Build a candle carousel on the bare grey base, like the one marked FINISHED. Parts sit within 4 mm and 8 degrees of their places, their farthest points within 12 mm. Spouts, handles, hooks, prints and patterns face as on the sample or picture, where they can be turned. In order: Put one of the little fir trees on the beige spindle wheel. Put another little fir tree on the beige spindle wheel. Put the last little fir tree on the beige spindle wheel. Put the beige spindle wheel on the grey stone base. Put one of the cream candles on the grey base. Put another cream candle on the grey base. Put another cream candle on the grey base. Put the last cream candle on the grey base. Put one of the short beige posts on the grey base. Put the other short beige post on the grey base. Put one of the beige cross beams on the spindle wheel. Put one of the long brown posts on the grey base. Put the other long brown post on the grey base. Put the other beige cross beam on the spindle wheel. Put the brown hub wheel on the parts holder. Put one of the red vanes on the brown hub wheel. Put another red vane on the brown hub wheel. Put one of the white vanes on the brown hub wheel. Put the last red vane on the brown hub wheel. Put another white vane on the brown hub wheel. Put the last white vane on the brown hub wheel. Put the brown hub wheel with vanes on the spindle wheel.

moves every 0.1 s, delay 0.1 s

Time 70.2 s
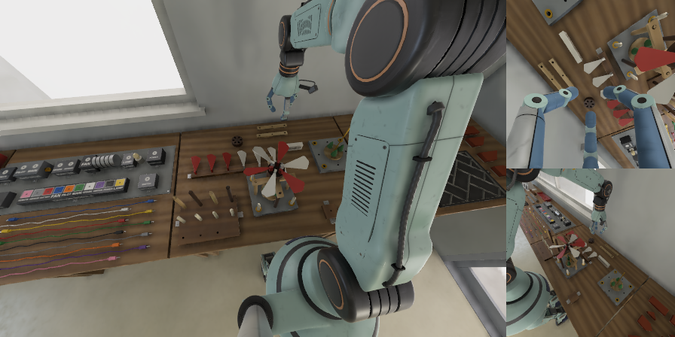C559 R524612377500600500421500439044t500470646i526515647m474515647e540518296

R472498459500498500500
R467499455
R464501455499498500500
R462503457499497500500
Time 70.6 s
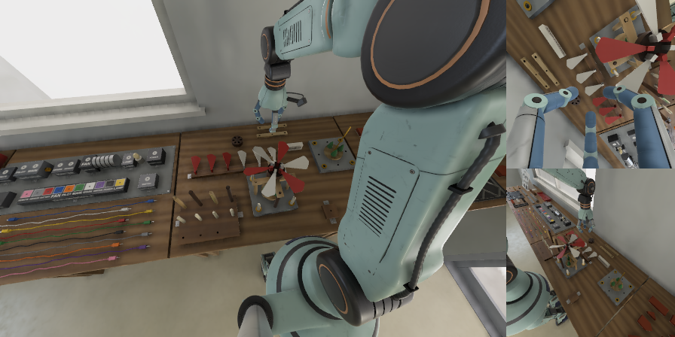C559 R512612361501600501422501437044t500470646i526515647m474515647e538513286

R461507460499497501500
R460510461499497501500
R461513461499497500500
R462514460500496500500
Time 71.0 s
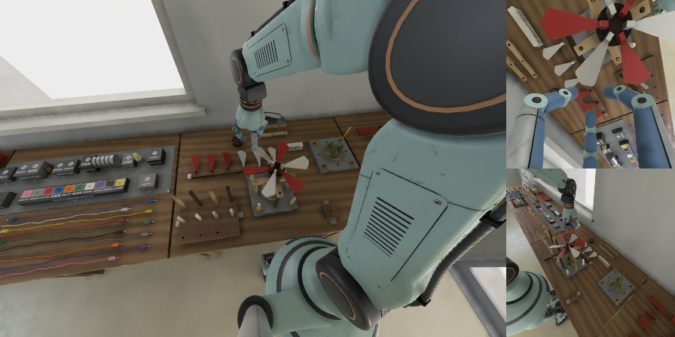C559 R495615343501600500425501434044t500470646i526515647m474515647e534509277

R464516459500496501500
R467519457499497501500
R472523456499497501500
R476526456499497501500
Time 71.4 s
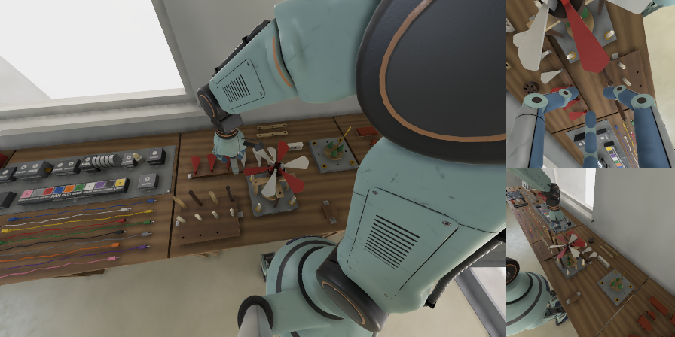C559 R480623325501600501429501430044t500470646i526515647m474515647e530509273

R482532458499497501500
R488538461499497500500
R496544466500497500500
R502547472500498501500
